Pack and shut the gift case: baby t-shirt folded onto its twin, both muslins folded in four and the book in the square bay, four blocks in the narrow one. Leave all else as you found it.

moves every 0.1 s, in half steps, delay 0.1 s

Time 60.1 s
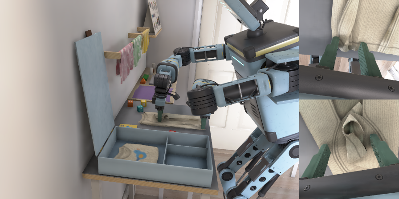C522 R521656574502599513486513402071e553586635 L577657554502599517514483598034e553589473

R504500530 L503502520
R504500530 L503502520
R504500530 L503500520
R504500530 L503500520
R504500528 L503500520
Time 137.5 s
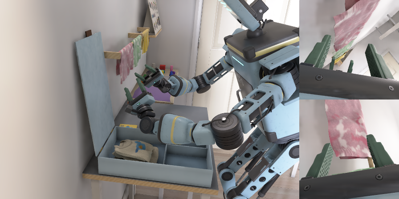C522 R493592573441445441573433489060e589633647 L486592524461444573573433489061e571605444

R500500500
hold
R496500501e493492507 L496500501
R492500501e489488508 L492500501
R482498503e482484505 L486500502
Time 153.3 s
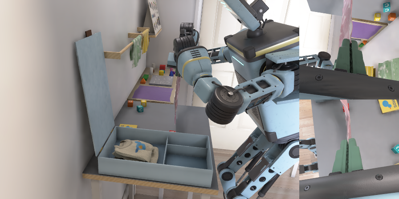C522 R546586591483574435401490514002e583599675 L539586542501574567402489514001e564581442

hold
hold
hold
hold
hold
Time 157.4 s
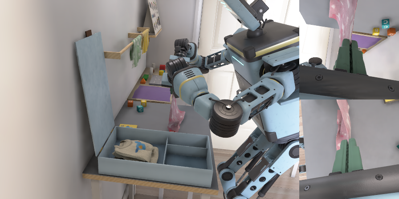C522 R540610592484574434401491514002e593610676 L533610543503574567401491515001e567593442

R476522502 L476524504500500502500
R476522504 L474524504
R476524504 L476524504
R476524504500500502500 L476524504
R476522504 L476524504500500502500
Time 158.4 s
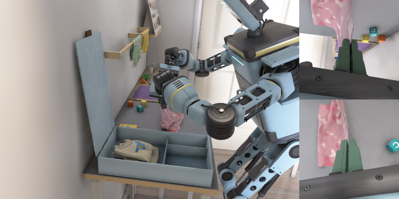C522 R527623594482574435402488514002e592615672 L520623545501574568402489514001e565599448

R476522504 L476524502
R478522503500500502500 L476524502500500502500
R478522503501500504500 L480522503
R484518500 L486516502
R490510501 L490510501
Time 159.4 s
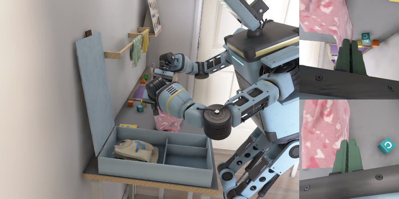C522 R519630595480573435402486514002e591617670 L512630546500573568402486514001e564601452

hold
hold
R506494499 L506494499
R512486498 L512486498
R520474497500500498500 L520474497e500484484
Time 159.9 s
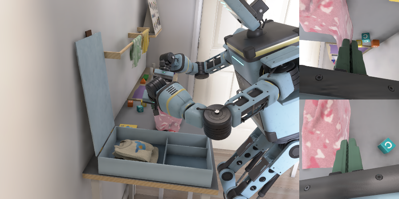C522 R520629595480573435402486514002e592617670 L513629546500573568402486514001e565601451

R528466496499500496500 L526466496500500498500
R534460495 L530460496
R534458495502500498500 L532456495500500498500
R534458495499500496500 L534456495
R534458495499500496500 L534458495499502496500
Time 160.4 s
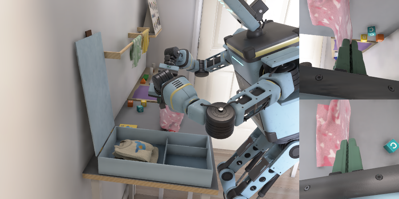C522 R528619594482574435402488514002e591613673 L521619544500574567402487514001e565596446

R534460495 L534460495
R536460495500500498500 L534458495500500498500
R536460497499500496500 L536458497500500498500
R538460496 L538460494499500496500
R538462494e496490503 L538460494
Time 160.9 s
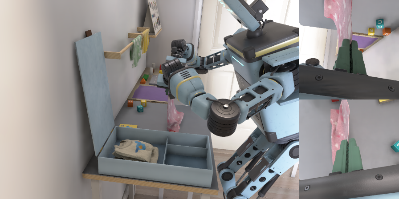C522 R538608592483574435402491515002e591609676 L531608543502574567402490514001e566591442

R538462494500500498500 L536460497
R536464495499500496500 L534462495499500496500
R532466495 L534466495
R524474496500498498500 L526474496
R516484498 L514484498
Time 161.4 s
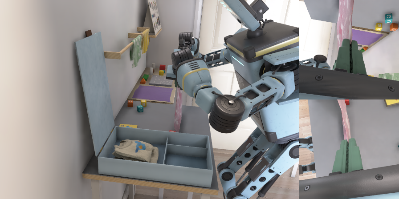C522 R548598591484574435401492515002e589605677 L541598542504575567401492514001e567586439

R508492499500500498500 L506492499
hold
hold
hold
hold
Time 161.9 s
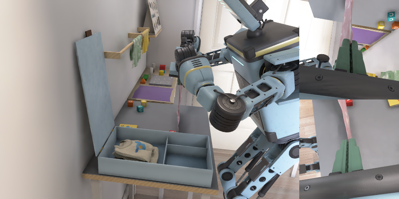C522 R549596591485574435401493514002e589605677 L542596541504574567401492514001e567586439

hold
hold
R496502501 L496502501
R490506501 L490506501
R482512501500500502500 L482512505
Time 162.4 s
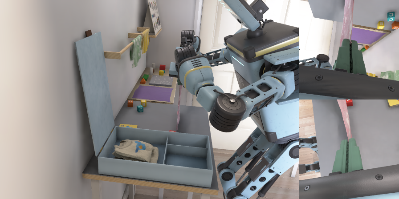C522 R549596591485574435401493514002e589605677 L542596541504574567401492514001e567586439

R474516502 L475516506502500500500
R470516504498500502500 L470518504502500502500
R470518504 L470520504
R470520504500500502500 L470520504500500502500
R470522504500500502500 L470522504
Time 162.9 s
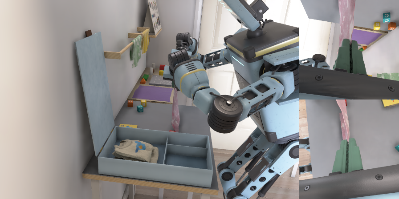C522 R541601592484574434401492514002e589607675 L534601543503574567401491514001e566589442

R472522504500500502500 L472522504500500502500
R472522504500500502500 L474522504
R472522504 L474524502500500502500
R474524504500500502500 L474526502
R474524504 L474526504500498502500
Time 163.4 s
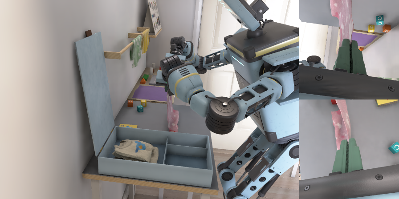C522 R534607593483574435401490514002e589609674 L527607544503574568402490515001e565591444

R474524504500500502500 L474524504
R474524502 L474524504500500502500
R474526502500502502500 L474526504
R474526504 L476526504
R477524506500500502500 L476526504498500502500
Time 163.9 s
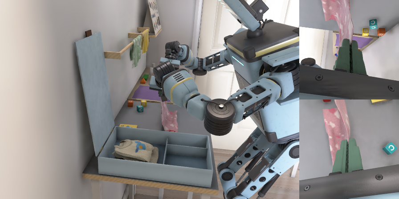C522 R526614594482574435402488514002e589612672 L519614545501573568402489514001e564595448

R476524504 L476526504
R476526504 L476526504
R474526504500500502500 L476526502
R474526504 L476526504500500502500
R476526502 L476526504
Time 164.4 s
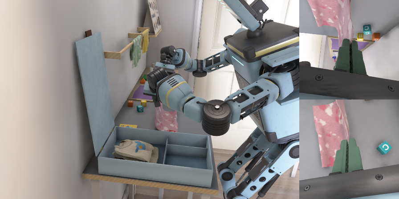C522 R520621595481573435402487514002e588614670 L513621546501574567402488514001e563597452

R480524503 L478524503
R484516502 L484518502
R490510501 L490510501
R496504501500500502500
hold
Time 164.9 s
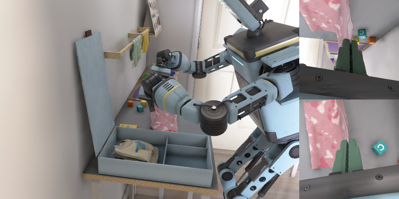C522 R515626595481573435402487514002e587616668 L508626546500574568402487514001e562599455

L500500500
hold
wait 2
R496500501 L498500500
R492500501 L492502501500500502500
R486502502 L486502502
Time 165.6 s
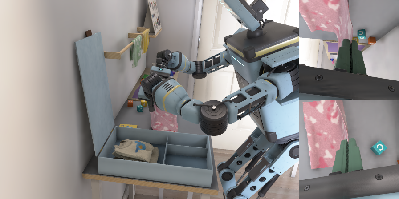C522 R515626596480573435402486514002e587616668 L508626546500574568402487514001e562599455

R480502503500500502500 L482502501500500502500
R476502504 L478502501501500504500
R476502504501500504500 L476504504
R478504503 L476504504500498502500
R478504503 L480504501500498502500
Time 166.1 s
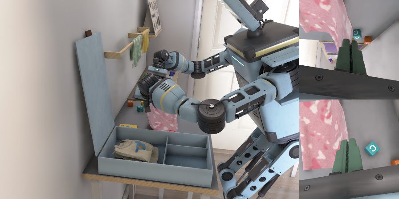C522 R509627597479573435402484514002e584615665 L502627547498573568402484514001e560599459

R484502502502502502500 L484502500500500502500
R490500501 L490500501500500502500
L496500501
hold
R500500500
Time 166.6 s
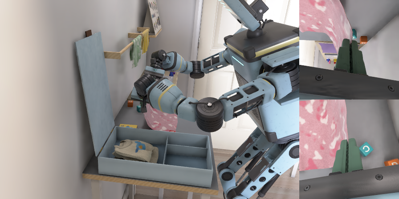C522 R506627597478574436403483514002e583615664 L499627547496573568403482514001e559598460

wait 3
R506502499 L506502499
R512504498 L512504498
R522506499 L520506497
R530506498498498500500 L530506498
R534508497 L536508497500502500500
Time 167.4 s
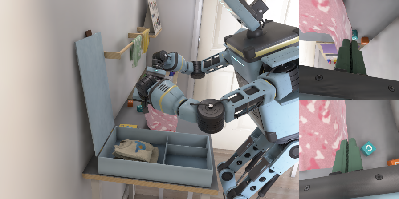C522 R509628597478573436403483514002e586616667 L502628547496573568403482514001e561600457

R536510497 L536510497
R536514497 L534512497e513504476
R534514495500500502500 L534514495
R532516495 L534516495500500502500
R532518497500500502500e532512509 L532516497
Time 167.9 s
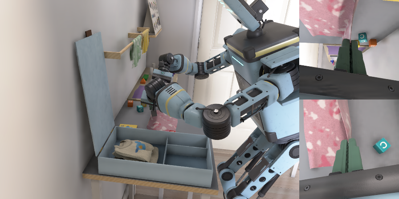C522 R518631596477573435403482514002e592618670 L511631546497573568403482514001e564601452

R534518497500500502500 L532518497500500502500
R532518495501500504500 L530518498501500504500
R530522496 L532524495
R528522496500500502500 L530522496500500502500
R528524498500500502500 L528524496500500502500
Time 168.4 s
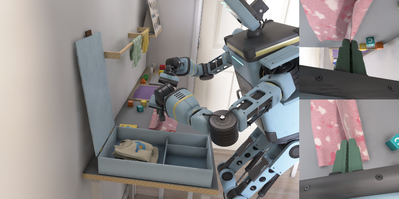C522 R528637595475573436403479514002e602620673 L521637545494573568403479514001e570605445

R528526498501500504500 L526526496501500504500
R526526496 L526526498
R526526496498500502500 L526526498500502502500
R524528496 L524530496500502502500
R522530499500500502500 L522530497500500502500
